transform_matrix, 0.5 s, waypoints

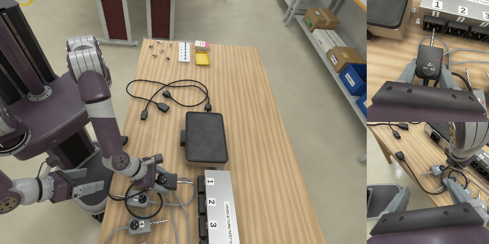R 385 -115 121, 24 74 -62, 93 0 36, 94. L 563 43 51, 52 38 -77, 58 -82 -1, 54. Camera 741 -182 799, -30 52 -80, 81 58 8
right matrix: -0.272 0.932 0.241 0.385 0.667 0.002 0.745 -0.115 0.694 0.363 -0.622 0.121; gripper: 0.094
left matrix: 0.632 0.576 0.518 0.563 0.436 -0.817 0.377 0.043 0.640 -0.012 -0.768 0.051; gripper: 0.054

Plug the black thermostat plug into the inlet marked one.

right matrix: -0.272 0.931 0.242 0.385 0.668 0.002 0.744 -0.115 0.693 0.364 -0.623 0.121
left matrix: 0.634 0.574 0.518 0.575 0.440 -0.818 0.370 0.052 0.636 -0.006 -0.771 0.037; gripper: 0.045
